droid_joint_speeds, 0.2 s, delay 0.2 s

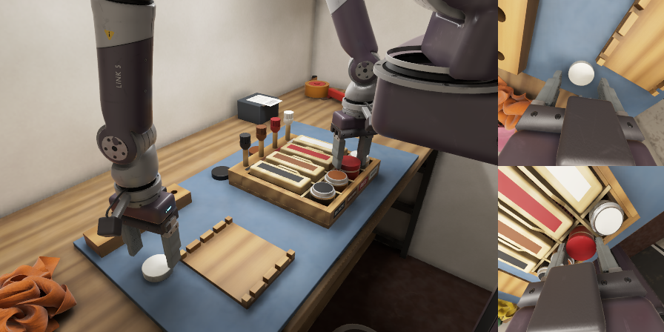R joints -24 52 32 120 0 -25 60, 255 -101 887, 1 0 -100, -59 -81 -1, 54. L joints 28 59 32 78 1 11 -100, 400 365 857, 0 0 -100, -95 -32 0, 71. Torso joints 871. Base. Camera -7 579 1276, 56 -66 -50, -77 -64 -2

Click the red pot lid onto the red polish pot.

[0.02, 0.06, 0.02, -0.05, 0.00, -0.03, -0.02, 0.53, 0.00, 0.23, -0.01, -0.18, 0.00, -0.04, -0.01, 0.25, 0.001, 0.000, 0.000, 0.00]
